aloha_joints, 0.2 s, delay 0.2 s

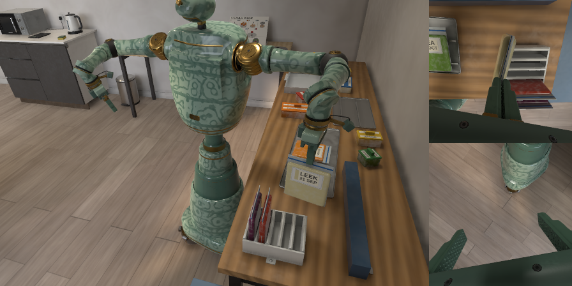R joints 51 83 -53 115 144 -124 100, 294 -397 1094, -31 14 -94, 42 91 0, 110. L joints 56 96 -52 92 129 -110 -55, 331 596 1147, 1 0 -100, 100 4 1, 2. Torso joints 447. Base. Camera 1075 771 1702, -68 -48 -55, -55 83 -6
[0.975, 1.676, -0.904, 1.611, 2.259, -1.922, -0.955, 0.02, 0.897, 1.446, -0.918, 2.005, 2.518, -2.169, 1.748, 1.00, 0.447, 0.000, 0.000, 0.000]

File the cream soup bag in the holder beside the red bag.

[0.988, 1.752, -0.947, 1.769, 2.273, -1.865, -1.328, 0.00, 0.897, 1.447, -0.918, 2.005, 2.517, -2.167, 1.746, 1.00, 0.447, 0.000, 0.000, 0.000]
